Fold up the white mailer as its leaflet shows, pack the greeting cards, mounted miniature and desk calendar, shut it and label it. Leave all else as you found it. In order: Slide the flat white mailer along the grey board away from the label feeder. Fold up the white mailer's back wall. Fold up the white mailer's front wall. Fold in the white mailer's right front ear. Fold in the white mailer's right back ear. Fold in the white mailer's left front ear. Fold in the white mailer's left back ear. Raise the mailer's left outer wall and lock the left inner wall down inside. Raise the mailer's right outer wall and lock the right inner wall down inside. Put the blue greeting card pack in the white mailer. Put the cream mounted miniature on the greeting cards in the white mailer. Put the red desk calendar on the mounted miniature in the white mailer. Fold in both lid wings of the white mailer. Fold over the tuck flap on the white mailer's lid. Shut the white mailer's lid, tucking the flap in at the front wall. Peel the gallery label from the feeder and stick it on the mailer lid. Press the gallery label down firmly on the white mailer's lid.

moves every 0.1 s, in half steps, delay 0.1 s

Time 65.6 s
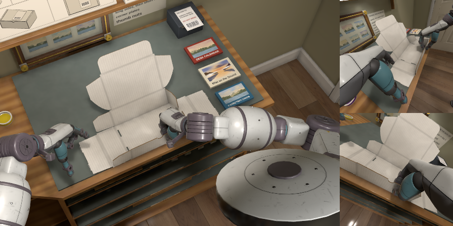C559 R507847437492600496453500588000t522549652i530566654m507566654e634826429 L434828410540591491476501403075t521508653i521378654m508445593e401785278

L514522496503468475500t500489500i500511500
L514524496503468475500t500491500i500510500
L514524496503468475500t500491500i500510500
L516524495503468475500t500490500i500510500
L516524495502468477500t500491500i500511500
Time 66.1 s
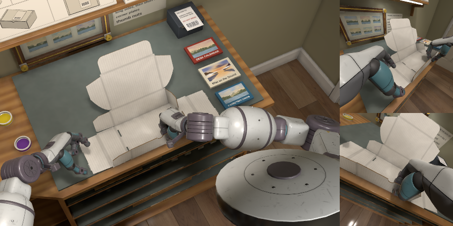C559 R507847437492600496453500588000t522549652i530566654m507567654e634826429 L439834409561579509508506400047t521489654i521398655m508445593e402783265

L516526495502468477500t500491500i501511500
L516526495503468475500t500491500i501510500
L516526495503468475500t500491500i500505500
L518526495502468477500t500501500
L522530498502472480500t501494499i501509499m500500498
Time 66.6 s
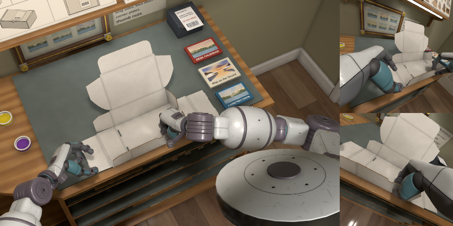C559 R507847437492600496453500588000t522549652i530566654m507566654e634826429 L444839408571565529536503407029t521477654i522410655m508445593e404781257

L529534501503476482500t500499500i500502500m500500499
L544542505501486487500t500495500
L554544513501492494500t500492499i500505499
L555536524t500497500i500499500m500500501
L550524530
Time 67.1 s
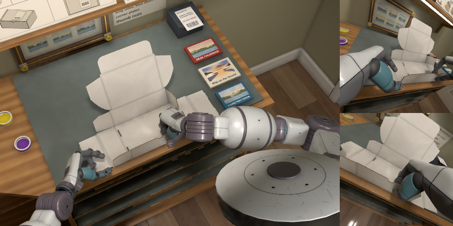C559 R507847437492600496453500588000t522549652i530566654m507567654e634826429 L455848411572557539547500412019t522470653i523416654m508445592e405787259

L534512538
L519502545
L503498553
L491496558
L491492560e501522549
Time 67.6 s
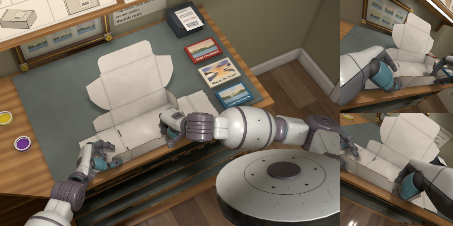C559 R507847437492600496453500588000t522549652i530566654m507567654e634826429 L460849420572558539547500412023t521473654i522412655m509445593e407797265

L499490558e502524548
L513490554500500500500
L528494548
L538496542t501498499
L546502532t502498499
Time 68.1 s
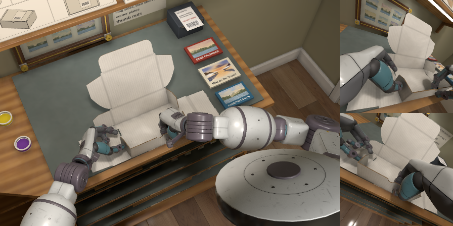C559 R506847437492600496453500588000t522549652i530566654m507566654e634826430 L463847434572557538547500412024t520473654i522412655m509445593e409804277

L553506523
L554506518
L552506515
L547508511t501501501
L529504508t501502501
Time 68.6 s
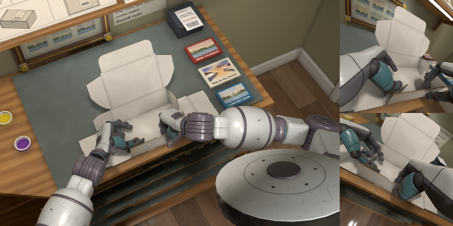C559 R506847437492600496453500588000t522549652i530566654m507566654e634826429 L476848439572557538547500412021t522471652i522412655m509445593e415816284

hold
L500502500
Lt500502500
hold
hold
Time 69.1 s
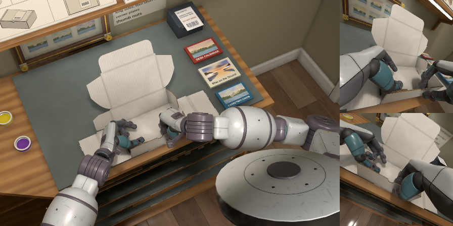C559 R507847437492600496453500588000t522549652i530566654m507566654e634826429 L478848439572557538547500412022t522472653i522412655m509445593e417819285

L461502491
L425500479t499502500
L399498467e453416459
L398498463t499500500e454410458
L395500465
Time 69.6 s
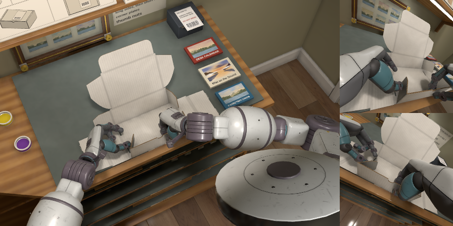C559 R506847437492600496453500588000t522549652i530566654m507566654e634826429 L464848435572558538547500412024t522473653i522412655m509445593e411809280

Rt502523491m500488494 L394500475
L396504497
L405506522
L429508552
L453508572
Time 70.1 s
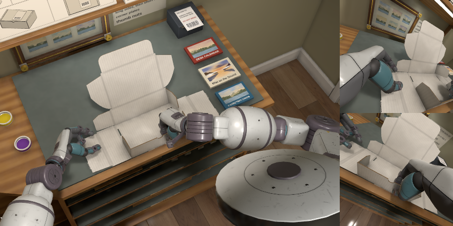C559 R506847437492600496453500588000t522549652i530566654m506566654e634826429 L439848433572557538547500412024t521473653i522412655m509445593e406797276

L491508572
L521506555
L544504532
L552500512e496494512
L552498488e493486493
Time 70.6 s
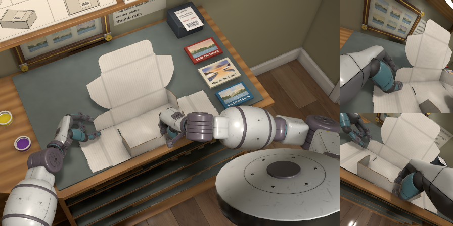C559 R506847437492600496453500588000t522549652i530566654m506566654e634826429 L442850446572557538547500412024t521473653i522412655m509445593e408804289

L547496473e492484477
L544492465
L549490469
L553490483
L557494497
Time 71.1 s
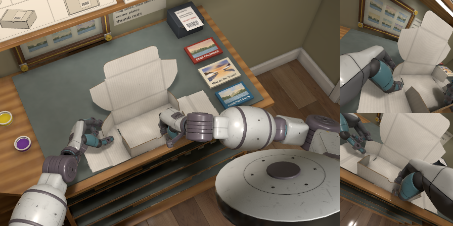C559 R506847437492600496453500588000t522549652i530566654m506566654e634826430 L453848440572558539547500412024t521473653i522411655m509445593e406801284

L560498509
L560502516
L559504522
L555506524
L549508526
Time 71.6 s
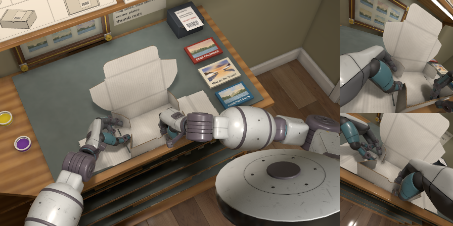C559 R506847437492600496453500588000t522549652i530566654m506566654e634826430 L468847443572558539547500412024t521473653i522412655m509445593e410809286

L540508526
L523506518
Li499500500
hold
hold
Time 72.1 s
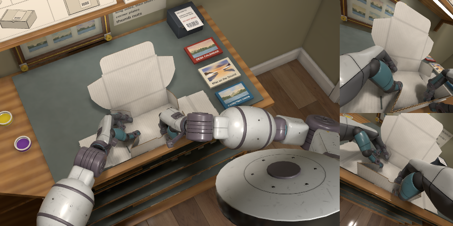C559 R506847437492600496453500588000t522549652i530566654m506566654e634826430 L475848447572558539547500412023t521473653i522412655m509445593e415816292

hold
hold
L499504503
Li499499500
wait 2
L472496475e481468474
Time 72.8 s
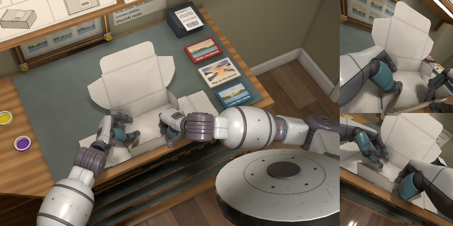C559 R506847437492600496453500588000t522549652i530566654m506566654e634826430 L474848447572558539547500412023t521473653i522412655m509445593e415816292

L443492448e466438446
L419490433e458418430
L422490433500502500500i500500499
L427486444500508504500i500501500
L436480455502516511500i500501500
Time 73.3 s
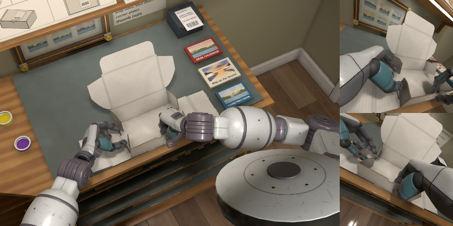C559 R506847437492600496453500588000t522549652i530566654m506566654e634826429 L459846433572558538546501411023t521472653i522412654m509445593e406798277

L444478467505524516500i500500501
L453476475506528520500
L458474479507532522500
L461472480508534523500
L461474480509534522500
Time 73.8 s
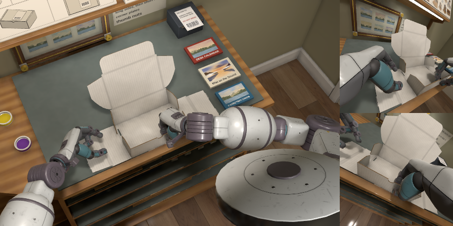C559 R506847437492600496453500588000t522549652i530566654m506566654e634826429 L446840425569568526525511404024t521472653i522412655m509445593e403790273

L463476483511532521500
Rt501522491 L471484485516530521500
L479490490519528519500
L487496491522528517500
L489498493524526516500
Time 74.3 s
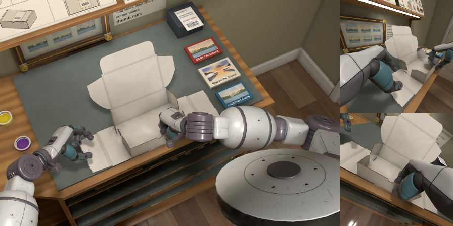C559 R506847437492600496453500588000t521549652i530566654m506566654e634826429 L439836420561577518496526404023t521472653i522412655m509445593e404793273

L490500492527526516500
L489498493527526516500e508522505
L489498493526526514500e507520507
L489500493526526514500
L490500492526526514500
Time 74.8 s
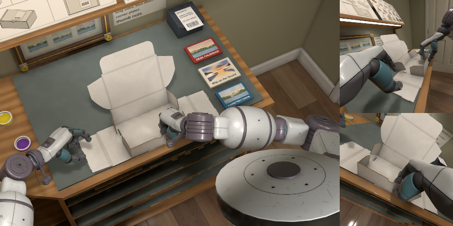C559 R506847437492600496453500588000t521549652i530566654m506566654e634826429 L436835418555580524470545416023t521472653i522412655m509445593e407799274

L490500492525528517500
L490500492525528517500
L490500492526526514500
L489500493526526514500
L489498493524526516500e503510517
